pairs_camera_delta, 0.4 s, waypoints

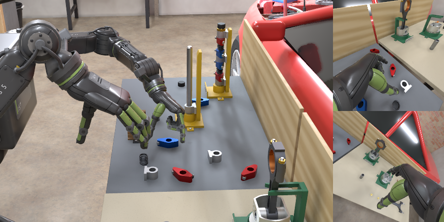R -101 49 865, 1 89 46, 100 -2 1, 96, tips 15 -12 123, 21 106 124, 4 106 125, -13 107 122, -28 104 102. L 0 75 1385, -16 98 -7, -94 -14 30, 60, tips 15 5 124, 15 -98 125, 6 -44 74, -10 -40 66, -22 -39 60. Base. Camera 816, -2 -89 -46

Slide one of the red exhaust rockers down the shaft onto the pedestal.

R: position x=+0 y=+0 z=+0 | L: position x=+50 y=+78 z=-7 rotation rx=+3.4 ry=+18.5 rz=+8.7 grip=-1 thumb thumb_x=+0 thumb_y=+0 thumb_z=+0 index index_x=+0 index_y=+0 index_z=+0 middle middle_x=+0 middle_y=+0 middle_z=+0 ring ring_x=+0 ring_y=+0 ring_z=+0 little little_x=+0 little_y=+0 little_z=+0 | base forward=+0 left=+0 turn_left=+0.0
